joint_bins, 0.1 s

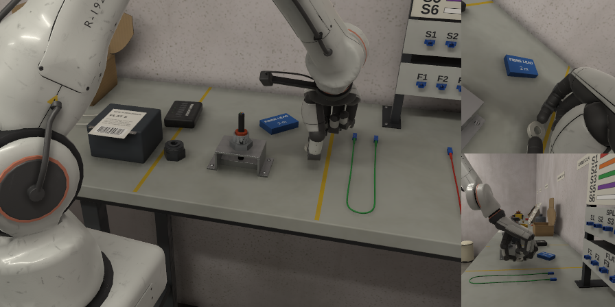R joints 32 29 110 58 31 -107, 621 -227 881, 2 0 -100, 99 17 2, 12, tips 24 42 154, 25 89 156, 9 62 97, -14 58 86, -30 57 78. Torso joints 539. Camera -302 -378 1418, 81 29 -51, 34 -94 0

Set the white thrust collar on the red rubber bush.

128 119 129 114 133 142 17 128 128 128 128 128 128 128 128 128 128 128 128 128 128 128 128
